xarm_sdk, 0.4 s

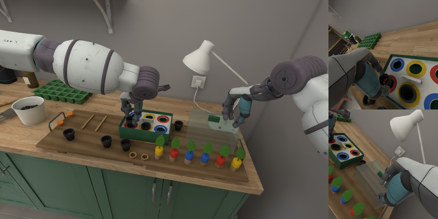R 672 -413 1144, -1 0 -100, 94 34 -1, 25, tips 21 35 153, 34 81 154, 9 81 154. L 717 -4 1046, -3 6 -100, -65 -76 -3, 22, tips 22 -29 153, 23 -86 155, 9 -56 79. Base. Camera 172 -193 1488, 82 6 -56, 13 -99 8
right.set_servo_cartesian([672.2, -412.8, 1144.2, -179.5, -0.3, 109.8])
right.set_gripper_position(179)
right.move_thumb(21.5, 35.3, 153.2)
right.move_index(33.8, 80.7, 154.3)
right.move_middle(9.0, 81.0, 154.3)
left.set_servo_cartesian([716.9, -3.7, 1046.3, -178.2, 3.5, -40.2])
left.set_gripper_position(158)
left.move_thumb(21.6, -28.6, 153.1)
left.move_index(22.6, -86.5, 154.7)
left.move_middle(8.9, -55.9, 79.0)
base.move(0.0, 0.0, 0.0)

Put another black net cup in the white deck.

right.set_servo_cartesian([672.2, -413.3, 1144.3, -179.6, -0.4, 109.8])
right.move_thumb(21.4, 35.4, 153.2)
right.move_index(33.8, 81.1, 154.3)
right.move_middle(9.0, 81.1, 154.3)
left.set_servo_cartesian([718.1, -4.5, 1026.0, -178.0, 6.2, -40.2])
left.set_gripper_position(50)
left.move_thumb(21.7, -34.5, 152.1)
left.move_index(23.3, -80.2, 153.7)
left.move_middle(9.0, -56.0, 79.0)
